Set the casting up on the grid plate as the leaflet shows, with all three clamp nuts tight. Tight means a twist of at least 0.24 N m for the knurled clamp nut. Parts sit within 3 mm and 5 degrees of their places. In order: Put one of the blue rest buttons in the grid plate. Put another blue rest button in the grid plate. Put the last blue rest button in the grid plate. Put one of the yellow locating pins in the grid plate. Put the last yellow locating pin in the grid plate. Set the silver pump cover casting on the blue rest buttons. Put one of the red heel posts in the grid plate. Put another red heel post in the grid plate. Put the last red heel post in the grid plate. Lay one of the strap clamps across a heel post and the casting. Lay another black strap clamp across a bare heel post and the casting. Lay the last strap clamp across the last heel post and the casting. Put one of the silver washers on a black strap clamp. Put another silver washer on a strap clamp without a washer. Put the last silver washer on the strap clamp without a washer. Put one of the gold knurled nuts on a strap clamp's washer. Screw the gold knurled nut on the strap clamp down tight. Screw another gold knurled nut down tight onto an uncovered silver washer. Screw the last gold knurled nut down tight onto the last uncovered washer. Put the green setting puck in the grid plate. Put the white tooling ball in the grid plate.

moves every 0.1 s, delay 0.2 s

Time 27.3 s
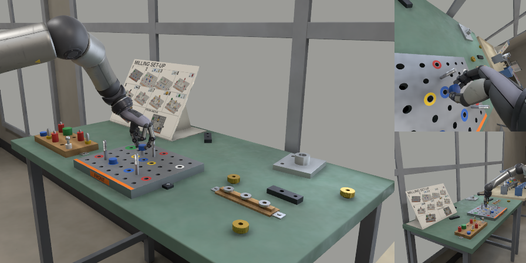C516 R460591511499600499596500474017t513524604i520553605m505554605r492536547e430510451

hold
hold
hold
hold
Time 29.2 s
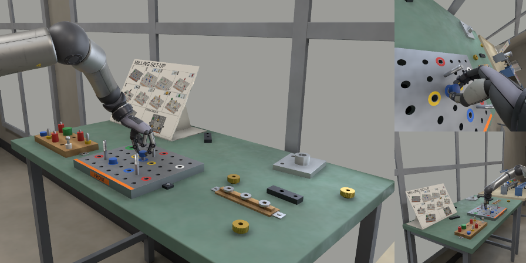C516 R460595511500600499596500474017t512524604i520553605m506554605r492536547e430513453

R498505500
R498503500
hold
hold
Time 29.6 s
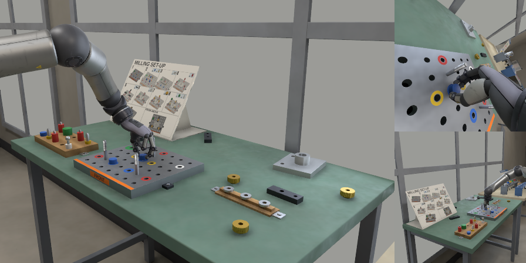C516 R460597511500600499596500474017t512524604i520553605m506554605r492536547e430514453

R499500500t502511497i499494498m499495498
Rt501504499i499498499m500498499
Rt500499500i500501500m500501500
Rt500498500i500502500m501502500
Rt500497500i500503500m500503500
Rt500496500i500504500m500504500
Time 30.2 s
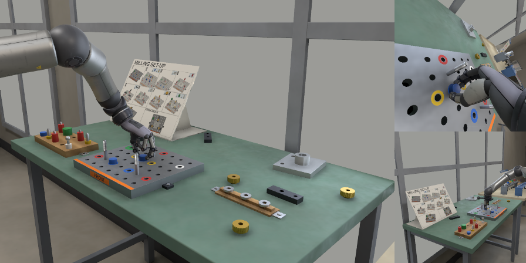C516 R460597511500600500597500474021t512522604i520555605m506556605r492536547e430514453

hold
Rt500499500i500503500r500499503
Rr500498505
Rr500498507
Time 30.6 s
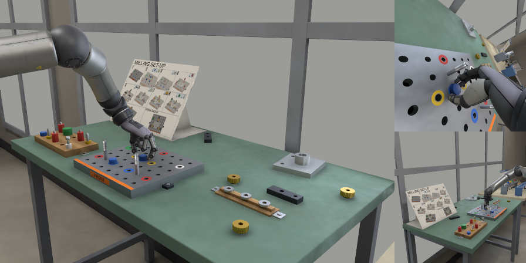C516 R460597511500600499596500474027t512519604i520558605m506560605r492536547e430514453

hold
Rt500499500r500500504
hold
hold
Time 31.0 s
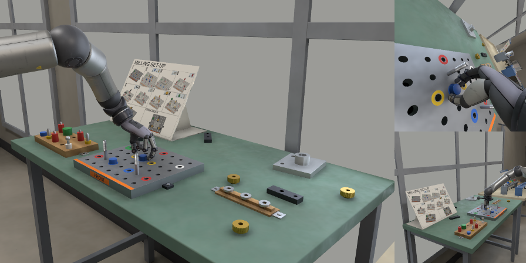C516 R460597511500600499596500474028t512519604i520559605m506560605r492534554e430514453

R498485500
R497470501
R491452505500497499500
R482444510500493499500i500501500m499501500
R467450519500486500500
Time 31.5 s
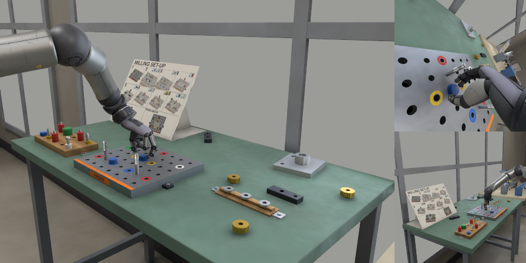C516 R459593512500600500596500474028t512519604i520559605m506560605r492534555e430510452

R454464527500480500500m500501500
R445479533500476500500
R441490536500474500500
R439496537500474500500
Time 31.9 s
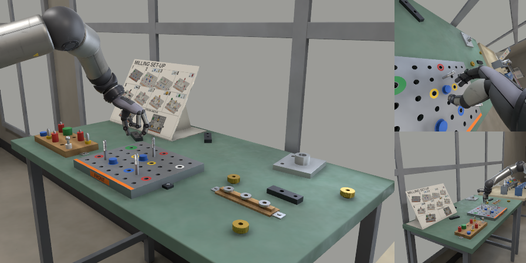C516 R450579518500600500599500488029t512519604i520560605m505561605r492534555e428503452

R439499537500474500500
R439499537500474500500e484500525
R439499537500473500500
R439499537500473500500
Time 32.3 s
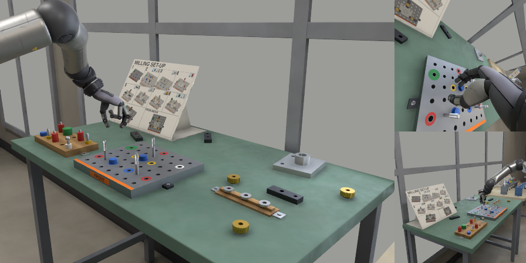C516 R430577531501600500598500520029t512519604i520560605m506561605r492534555e422501459

R439499538501473500500
R439500537501474500500
R438499537501474501500
R439499537500474501500
